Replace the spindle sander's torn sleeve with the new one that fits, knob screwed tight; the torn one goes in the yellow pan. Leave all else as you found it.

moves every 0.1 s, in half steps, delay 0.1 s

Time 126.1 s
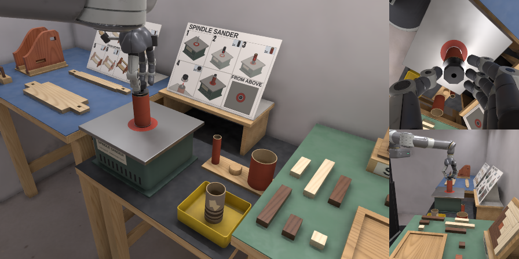C532 R458590465500600500507500600043t500466676i530533678m500532678r470531678e470514367

Rt500501500i500496500m500495500r500496500
R500500500500502500500t500498500i500496500m500495500
R500500500500504500500t500499500m500500499
R500500498500508500500t500501500i500501501m500499500r500501501
R500500498500518500500t500510497i500497499m500494498r500497499
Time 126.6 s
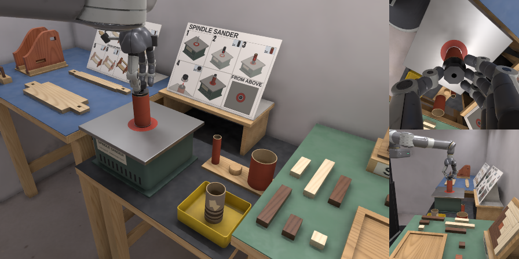C532 R458590465500600500509500600038t500468676i530527678m500529678r470526678e470514367

R498498498500552500500t500520494i500492498m500489498r500492498
R498500500500586500500t500525491i500488496m500485496r500488496e501458506
R498498502500600500500t500522492e499456510
R500498502500604500500t500519494i500495499m500483496e497454512
R502498504500604500500t500513496i500500501m500485497r500500501e497454510
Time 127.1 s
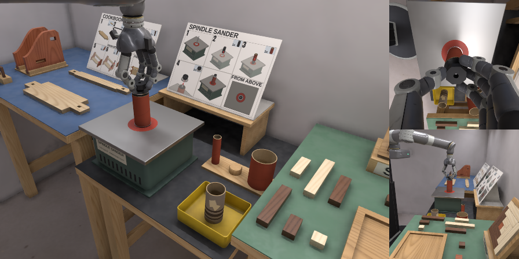C532 R458591465500600500569500573033t500475675i530517674m500531678r470515674e471506368

R502498504500606500500t500510497i500503502m500487497r500503502
R502500502500606502500t500507498i500505502m500488498r500504502e492450517
R502500502500604502500t500504499i500505502m500490498r500505502e490454515
R502500500500604502500t500502499i500505501m500491498r500505501e491458511
R502500500500606500500t500501500i500504501m500492499r500504501
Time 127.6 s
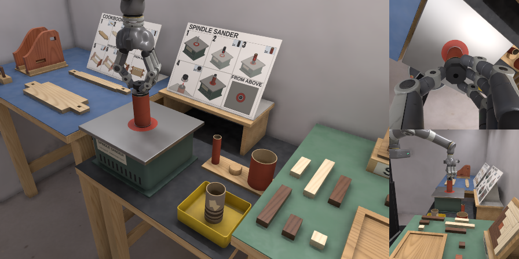C532 R458590466500600500598500481034t500473676i530521677m500531679r470519677e469492372

R500500500500608500500r500503501e486452519
R500500500500610500500t500504499m500491498r500501500
R500500500500610502500t500506498e482454520
R500500500500608500500i500499500m500490498r500498500
R500500500500610500500e478456522
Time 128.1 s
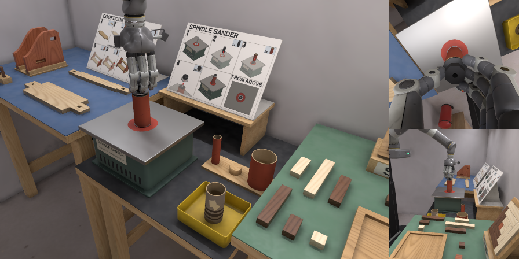C532 R459591466500600500533500406034t500472676i530524678m500530679r470522677e465479377

R500500500500610500500t500507499
R500500500500608500500
R498500500500608500500e473458525
R498500500500608500500t500505499m500492498r500501500
R498500500500608500500t500503499i500501500m500493498r500502500
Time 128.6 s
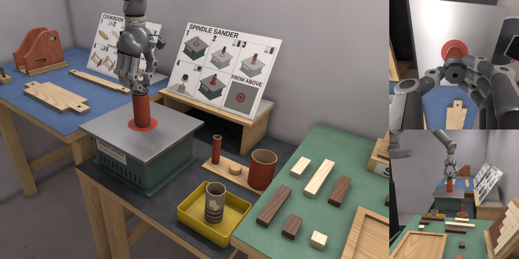C532 R459590465500600500435500424034t500472676i530523677m500530679r470521677e458466384

R498500500500610500500t500502499i500502500
R498500500500610500500r500502500e467468529
R500500500500608500500t500502499
R500500500500608500500t500505498i500499500m500493498r500499500
R500500500500608500500t500508498i500498500m500491498
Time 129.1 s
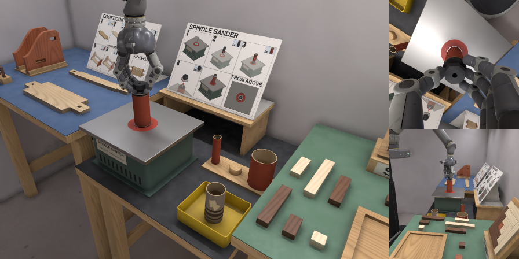C532 R459591465500600500402500517035t500471676i530525678m500529679r470523678e448456392

R500500500500608500500t500510497i500497499r500497499
R500500500500580500500m500490497r500497499
R500500502500536500500
Rt500508498m500490498r500499500
hold
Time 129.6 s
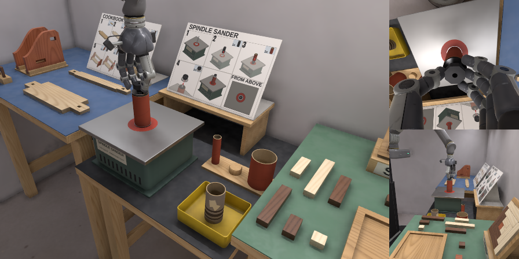C532 R459591465500600500435500576034t500472676i530523677m500529679r470520677e440450399

Rt500507498m500492498r500501500
Rt500503499m500496499e509506495
R500500502t500500499m500500499r500500499
R500500502500492500500t500498500i500502500m500502500r500501500e513508491
R498500502500486500500t500498500i500504500m500503500r500503500e517512488
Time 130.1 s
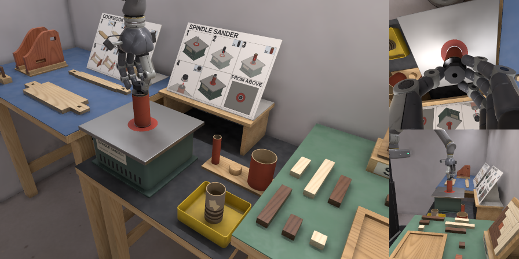C532 R459591465500600500434500576036t500470676i530522677m500530679r470520676e441451398

R500500502500462500500t500497500i500505500m500504500r500505500
R500500502500426500500t500493500i500508501m500506500r500512501
R500500500500402500500t500493500i500508501m500503500r500511501
R500502500500396500500r500509501e539532468
R500502500500398500500t500498500i500504501
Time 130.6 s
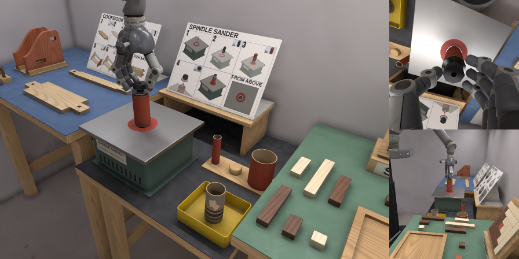C532 R459590465500600500403500525049t500463676i530531677m500535679r470531677e447455393

R502500500500398500500t500501500
R500500500500398500500
R500500500500398500500m500499499e535540469
R500500500500398500500
R500500500500398500500
